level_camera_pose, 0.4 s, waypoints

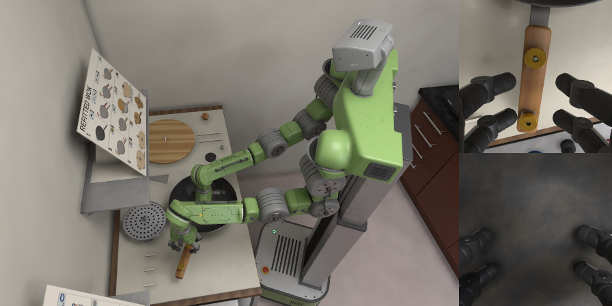R -82 1297 730, -1 100 -1, -1 -1 -100, 69, tips 18 -43 146, 18 43 147, -18 43 147, -18 -43 146. L -137 1174 494, 0 100 0, 99 0 -15, 34, tips 19 25 147, 18 -25 146, -18 -25 147, -18 25 146. Base. Camera 1327, 2 78 63, 100 -2 0
R479824433499600499499499400069t500500500i500500500m500500500r500500500 L466794373500600500599500485034t500500500i500500500m500500500r500500500 B500500500

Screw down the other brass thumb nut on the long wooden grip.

R480828433500600500499500400070t500499500i500501500m500499501r500497501 L465795371500600500591500542034r500501500
